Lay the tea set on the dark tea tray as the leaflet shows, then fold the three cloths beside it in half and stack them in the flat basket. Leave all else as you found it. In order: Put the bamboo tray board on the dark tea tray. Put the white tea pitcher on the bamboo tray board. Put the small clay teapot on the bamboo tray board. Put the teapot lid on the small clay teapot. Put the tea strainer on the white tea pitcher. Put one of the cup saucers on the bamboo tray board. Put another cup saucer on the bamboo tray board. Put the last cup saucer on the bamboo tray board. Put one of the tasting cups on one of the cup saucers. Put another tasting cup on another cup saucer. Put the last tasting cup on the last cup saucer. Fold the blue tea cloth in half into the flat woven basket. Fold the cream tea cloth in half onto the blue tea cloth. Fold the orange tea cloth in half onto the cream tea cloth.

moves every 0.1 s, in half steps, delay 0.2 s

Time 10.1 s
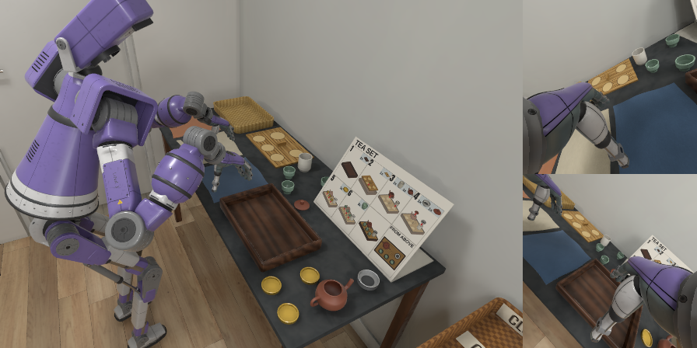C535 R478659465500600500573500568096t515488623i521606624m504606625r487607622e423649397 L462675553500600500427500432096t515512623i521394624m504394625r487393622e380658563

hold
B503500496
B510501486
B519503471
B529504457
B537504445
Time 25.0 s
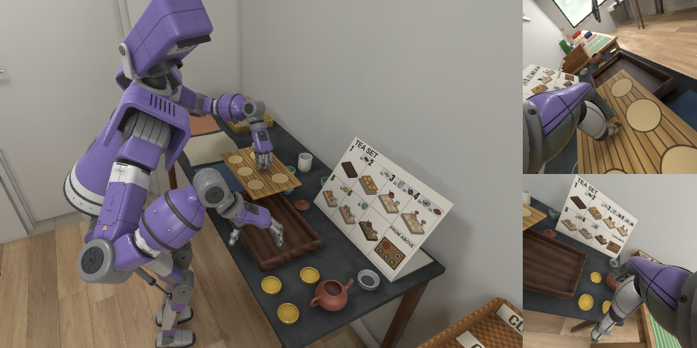C535 R500659399500600500598500522096t515488623i521606624m504606625r487607622e419649367 L503685523500600500459500591008t516465624i522442625m505443625r488443622e434650580

B497461501
B497461501
L500498498 B497462501
B497464501
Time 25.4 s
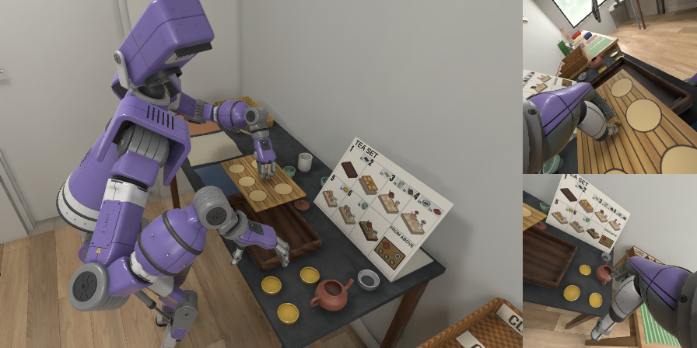C535 R503659383500600500598500522096t515488623i521606624m504606625r487607622e422649350 L505685507500600500459500591008t516465624i522442625m505443625r488443622e436650564

B497466501
B498468501
B498470501
B498472500
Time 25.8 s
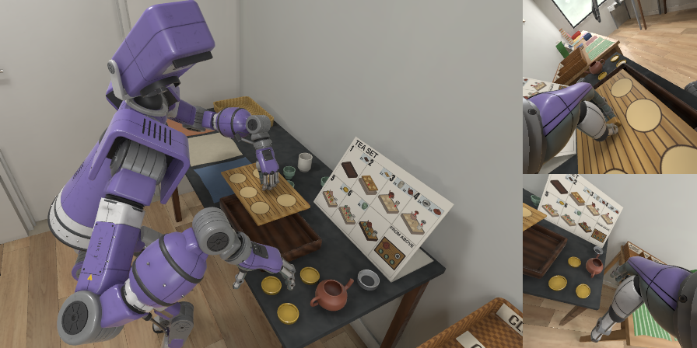C535 R505659370500600500598500522096t515488623i521606624m504606625r487607622e424649339 L507685493500600500459500591008t516465624i522442625m505443625r488443622e437650552

B498474500
B498478501
Lt499462479m500513493r500504499 B499481501
B499484500
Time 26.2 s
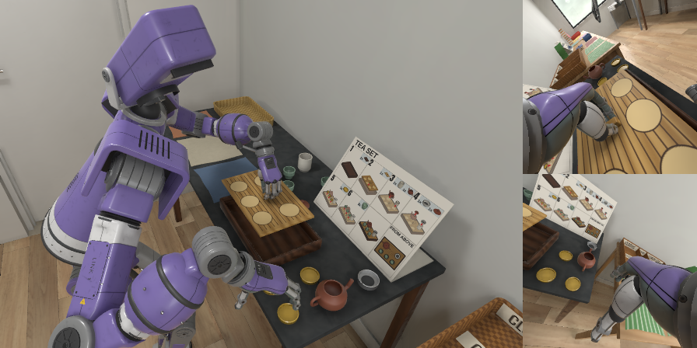C535 R507659358500600500598500522096t515488623i521606624m504606625r487607622e426649327 L509685481500600500459500591008t516465624i522442625m505443625r488443622e439650540

B499488500
Lt500462479r501506498 B499492500
B500496500
hold
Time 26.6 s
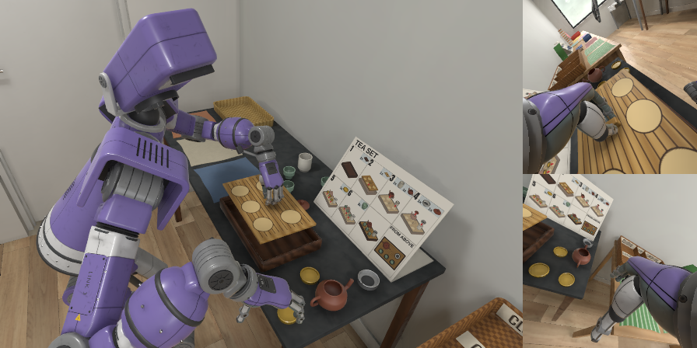C535 R508659351500600500597500522096t515488623i521606624m504606625r487607622e427649320 L510685474500600500459500591008t515465624i522443625m504443625r487443622e440650533

hold
hold
hold
L501502496
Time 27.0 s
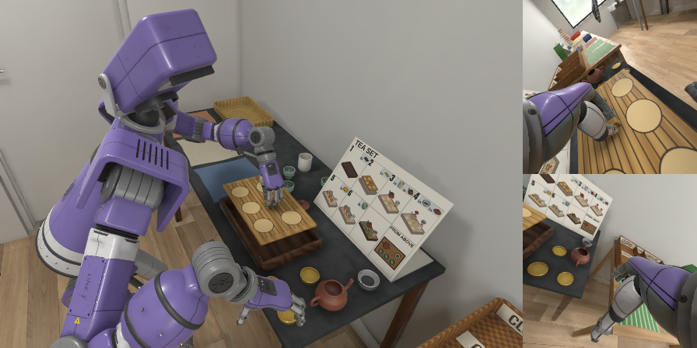C535 R509659350500600500597500522096t515488623i521606624m504606625r487607622e427649319 L510685473500600500459500591008t515465624i522443625m504443625r488443622e440650532

L502506493
L503510487500498500500
L504512484
L504518483500498500500
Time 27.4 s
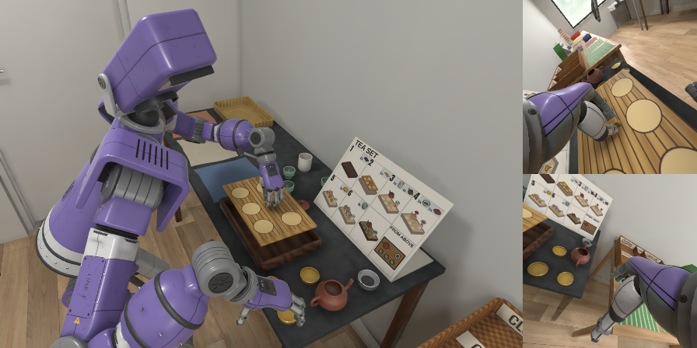C535 R509659350500600500597500522096t515488623i521606624m504606625r487607622e427649319 L510686472500600500459500591008t515465624i522443625m504443625r488443622e440651531

L504520484500498500500
L504522491
L501522496
L500516498
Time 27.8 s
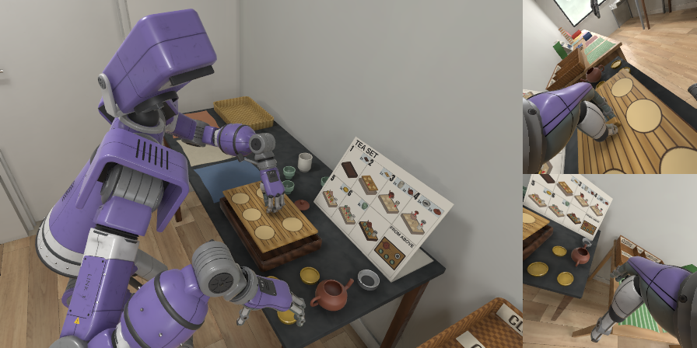C535 R509659350500600500597500522096t515488623i521606624m504606625r487607622e427649319 L511690469500600500457500590008t515465624i522443625m504443625r488443622e441654529

L500510500
hold
hold
hold
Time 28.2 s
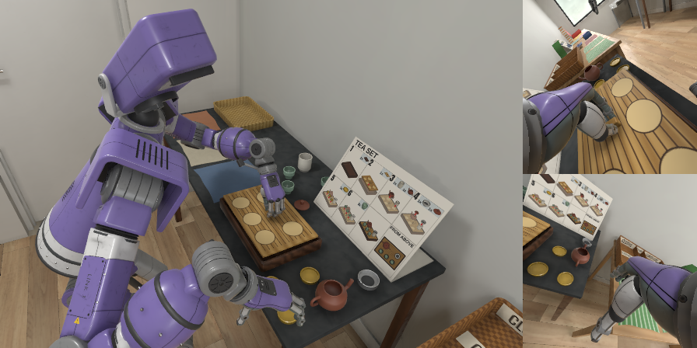C535 R509659350500600500597500522096t515488623i521606624m504606625r487607622e427649319 L511694468500600500457500590008t515465624i522443625m504443625r488443622e441654528

L500500500
L500502500500498500500
L500504500
L500504500
L500506500
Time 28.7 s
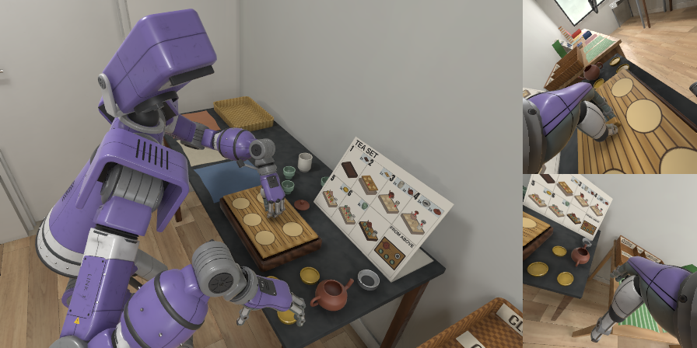C535 R509659350500600500597500522096t515488623i521606624m504606625r487607622e427649319 L511695468500600500456500590008t515465624i522443625m504443625r488443622e440655528

L500506500
L500506500
L500506500
L500506500
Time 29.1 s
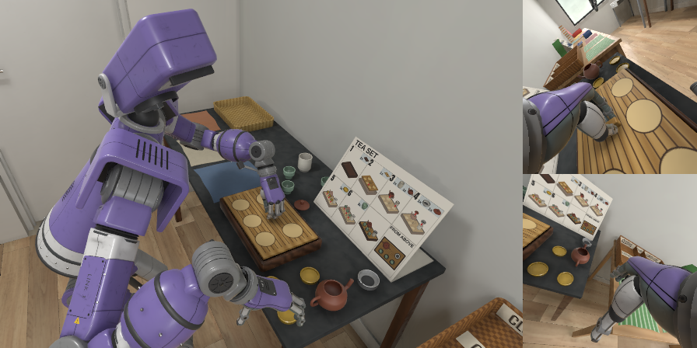C535 R509659350500600500597500522096t515488623i521606624m504606625r487607622e427649319 L512696468500600500456500590008t515465624i522443625m504443625r488443622e440655528

L500506500
L500508500t501462480m500514492
L500508500
L500506500
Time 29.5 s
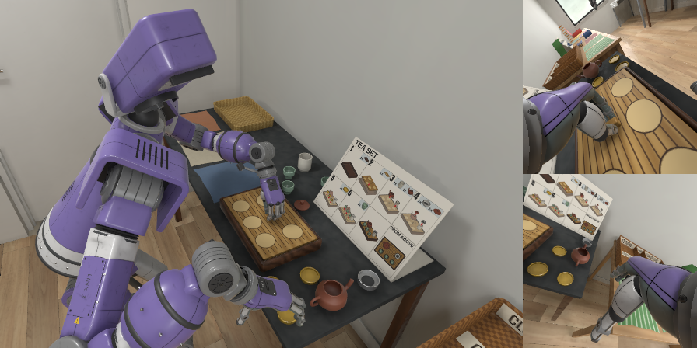C535 R509659350500600500597500522096t515488623i521606624m504606625r487607622e427649319 L512698468500600500456500590008t515465624i522443625m504443625r488443622e440656527

L500504500
L500498500
hold
hold
hold
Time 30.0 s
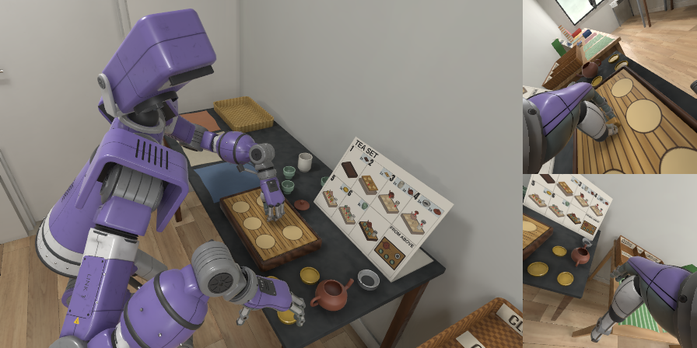C535 R508659350500600500597500522096t515488623i521606624m504606625r487607622e427649319 L512699468500600500456500590007t515465624i522443625m502443625r488443622e440656527

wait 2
L500500500t500468484m502511494r501504498
Lt502468485i498514494m502510495
Lt498484496i499499501m502502498r501507496
Lt497512503i501473504m501482503r502518480
Lt499534502i503462502m501466503r502521459
Lt499539500i503463499m502456501r502517452
Lt502532497i502478496r502511456
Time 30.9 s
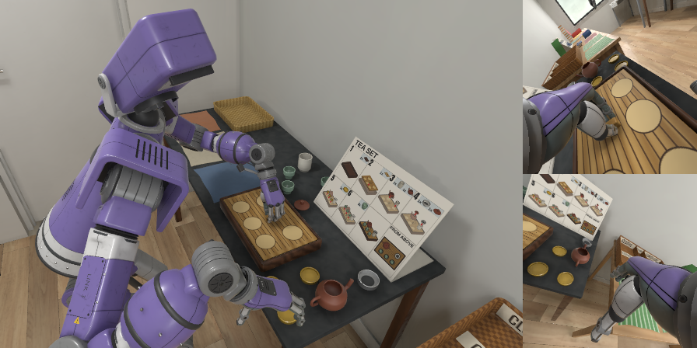C535 R508659350500600500597500522096t515488623i521606624m504606625r487607622e427649319 L512699468500600500457500590023t513470626i521429629m504435626r488446617e440656527

Lt502520496i501486496m502481497r500499483
Lr500500494
Lr500499497
Lt500497501i500498500m500501500r500499497
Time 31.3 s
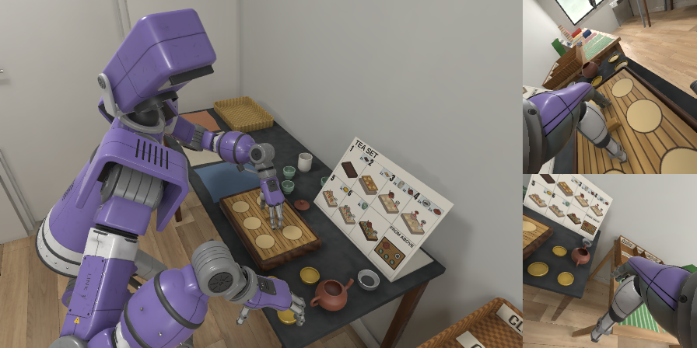C535 R508659350500600500597500522096t515488623i521606624m504606625r487607622e427649319 L512699469500600500456500590096t515510624i524399626m506395626r490461569e440656527

L500490500500498500500i500503500m500505500
L500476500500494500500
L501454504502490500500t500495500i500505500m500505500
L501434506502488500500i500503500m500505500
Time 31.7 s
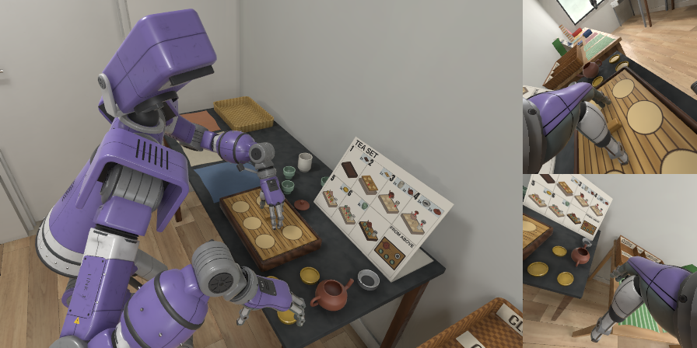C535 R508659350500600500597500522096t515488623i521606624m504606625r487607622e427649319 L512696468500600500454500589094t515508624i524400626m506398625r490460566e440655528

L510434522500482500500t500496500m500505500
L519448545500474500500t500494501i500503500r500500499
L527468565500468500500t500499500i500499500m500501500
L531488575500468500500i500500499
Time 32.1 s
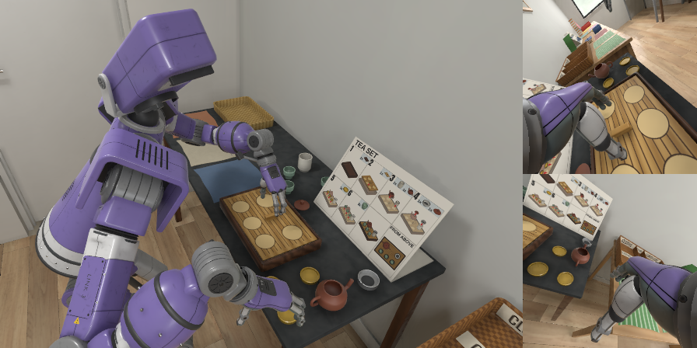C535 R509659350500600500597500522096t515488623i521606624m504606625r487607622e427649319 L513685472500600501445500583085t515503624i524403626m506403625r490460566e440652530

L532498579500470500500i500499500
L532500579500470500500r500500501
L532500581500470500500
L533500582500468500500
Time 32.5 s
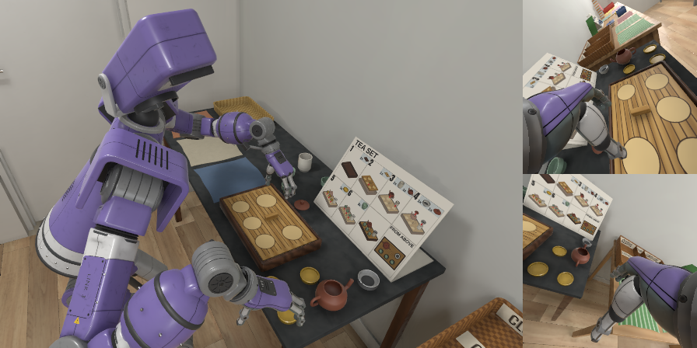C535 R509659350500600500597500522096t515488623i521606624m504606625r487607622e427649319 L521682490500600500425500566084t516503624i524403625m506403625r490460566e437648535

L535500582502468500500
L535500582502468500500
L532500581500468498500
L532500581500468498500
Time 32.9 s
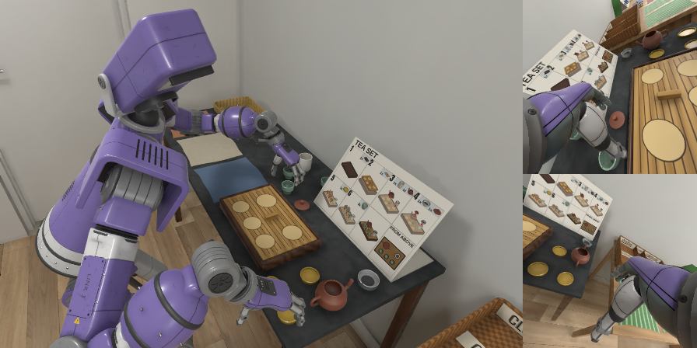C535 R508659350500600500597500522096t515488623i521606624m504606625r487607622e427649319 L527682506499600501413499549084t516503624i524404626m506403625r490460566e437646536

L532500581502470500500
L534500578502470500500
L532500581502468500500
L532500581502468500500
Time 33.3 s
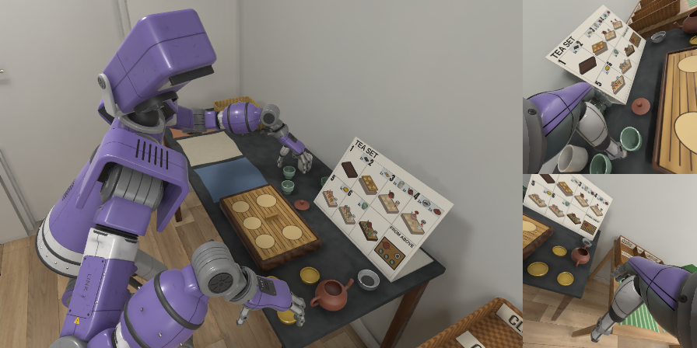C535 R508659350500600500597500522096t515488623i521606624m504606625r487607622e427649319 L536682525500600500403500525084t516503624i524404626m506403625r490460566e440644537

L533500582502468500500
L534500580502468500500
L534500580502468500500
L534500580500468500500
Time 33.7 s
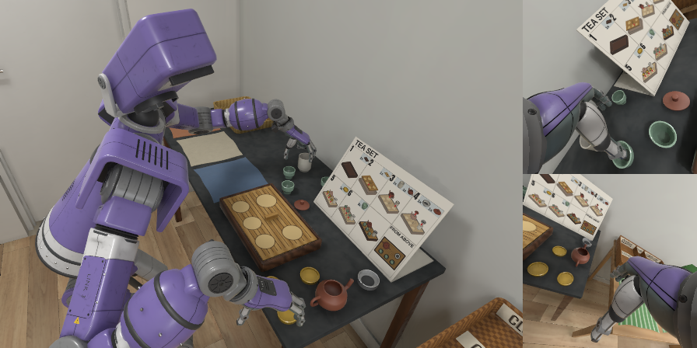C535 R508659350500600500597500522096t515488623i521606624m504606625r487607622e427649319 L543682543499600500400499501084t516503624i524404626m506403625r490460566e446642535

L531502577502470500500
L530506571501474498500
L524520554502480500500
L514534530502490500500
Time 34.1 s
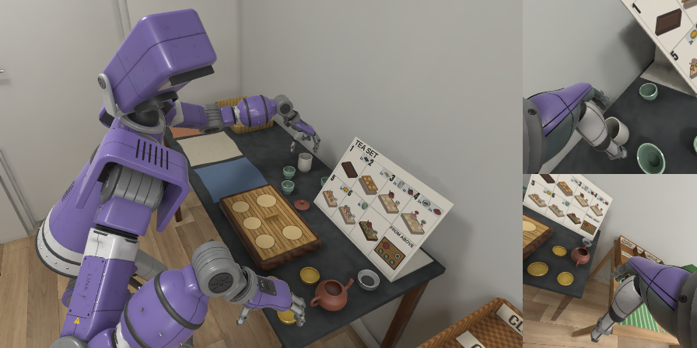C535 R509659350500600500597500522096t515488623i521606624m504606625r487607622e427649319 L550683559499600499402499479084t516503624i524404626m506403625r490460566e457638532

L507538513502496500500
L505528503
L502516501
L500506500502500500500
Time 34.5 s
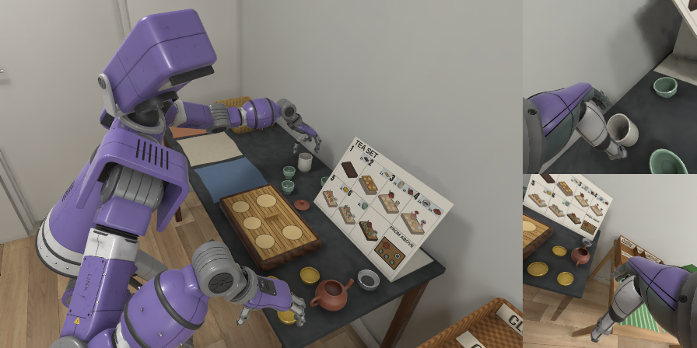C535 R508659350500600500597500522096t515488623i521606624m504606625r487607622e427649319 L552689564499600500403499474084t516503624i524404626m506403625r490460566e461637529

hold
hold
L502510500
L502520500
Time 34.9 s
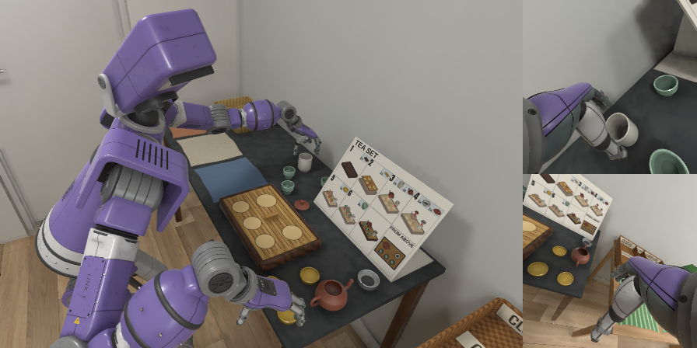C535 R508659350500600500597500522096t515488623i521606624m504606625r487607622e427649319 L552690564499600501403500474084t516503624i524404626m506403625r490460566e461637529

L502524500
L500526502
L500526502500500498500
L500524500
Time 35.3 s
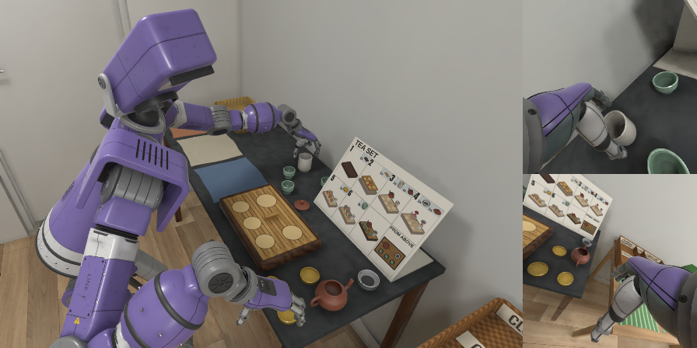C535 R509659350500600500597500522096t515488623i521606624m504606625r487607622e427649319 L552694564499600500403500474084t516503624i524404626m506403625r490460566e462638528

L500518500
L500512502
hold
hold
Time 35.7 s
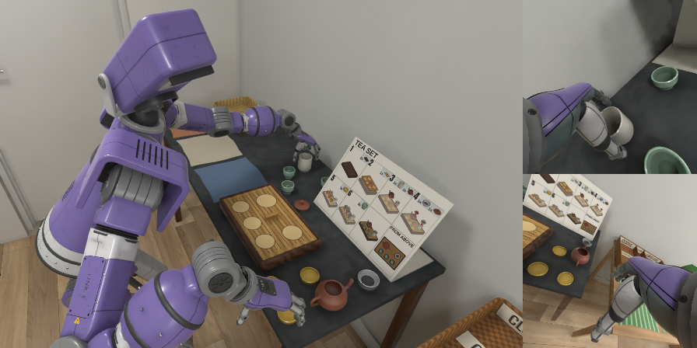C535 R509659350500600500597500522096t515488623i521606624m504606625r487607622e427649319 L553699564500600500403500474084t516503624i524404626m506403625r490460566e464638526

hold
Lt499495500i500504500m500505500
hold
Lt500495500i500504500m500505500
Lt500495500i500504500m500505500
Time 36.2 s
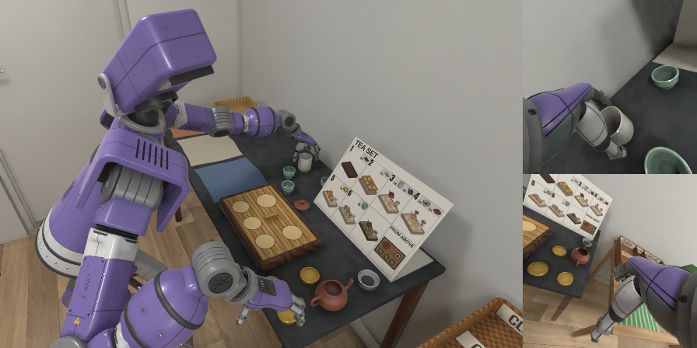C535 R509659350500600500597500522096t515488623i521606624m504606625r487607622e427649319 L553699564500600500403500474080t515500624i523406626m506405625r490460566e464638526

Lt500495500i500504500m500505500
Lt500495500i500504500m500505500
Lt500496500i500504500m500505500
Lt500496500i500504500m500505500
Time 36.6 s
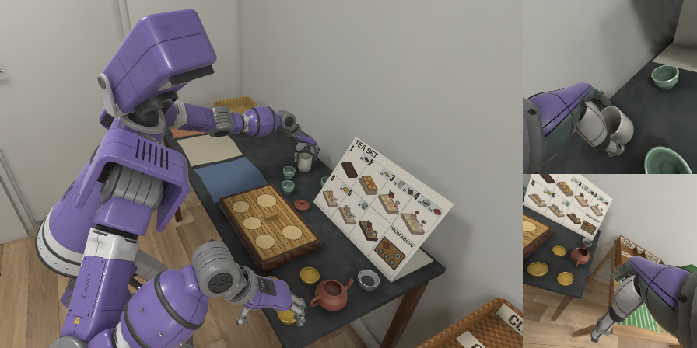C535 R509659350500600500597500522096t515488623i521606624m504606625r487607622e427649319 L553699564500600500403500474068t515494624i523411626m506412625r490460566e464638526

Lt500496500i500504500m500505500
Lt500496500i500504500m500505500
Lt500496500i500504500m500505500
Lt500496500i500504500m501500500
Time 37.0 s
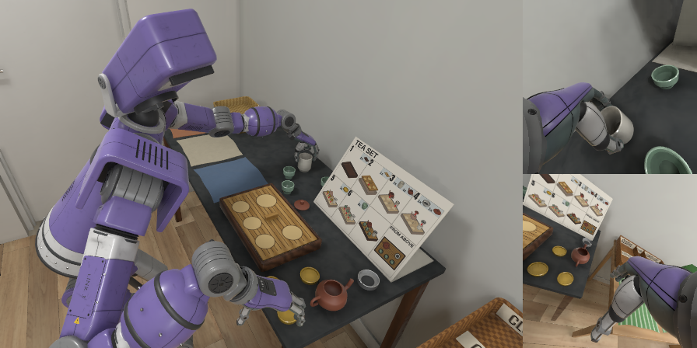C535 R509659350500600500597500522096t515488623i521606624m504606625r487607622e427649319 L553699564500600500403500474058t515489624i523416626m506418625r490460566e464638526

Lt500501500i500505500
Lt500499500i501500500m500501500
Lt500493500i500502500m500505499r500500499
Lt501485498i499505499m500508498r500500497
Lt501481498i499508499m500509498
Li499508499r500500497
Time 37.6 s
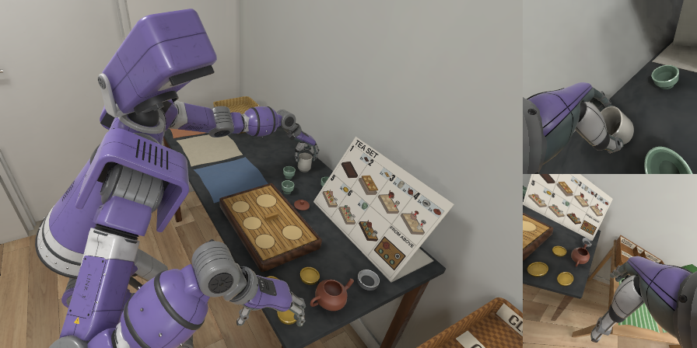C535 R509659350500600500597500522096t515488623i521606624m504606625r487607622e427649319 L553699564500600500403500474055t515488625i524418626m506419625r490460566e464638526

Li499509499m500510498r500500497
hold
Lt501482497r500500497
hold
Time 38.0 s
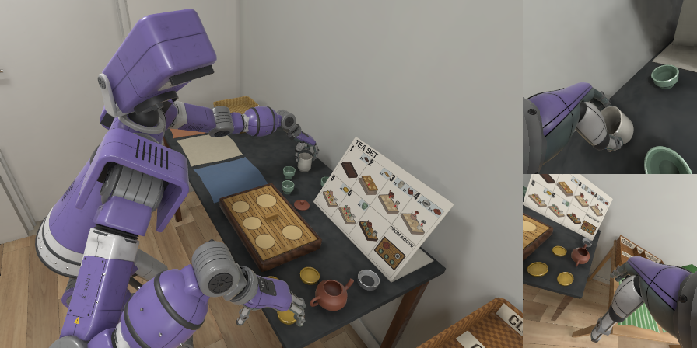C535 R509659350500600500597500522096t515488623i521606624m504606625r487607622e427649319 L553699564500600500403500474053t515487624i524419625m507419625r490460562e464638526

Lr500499497
L500496500
L500486500
L500474500500502500500r500499498
L500462500
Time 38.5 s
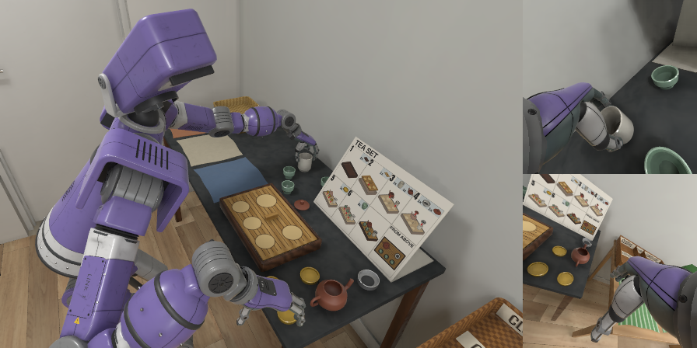C535 R509659350500600500597500522096t515488623i521606624m504606625r487607622e427649319 L553699564500600500403500474053t515487624i524419625m507419625r490459558e464638526

L500450500500502500500
L500438498498504500500r500499499
L497432486498506500500
L494436468500508500500
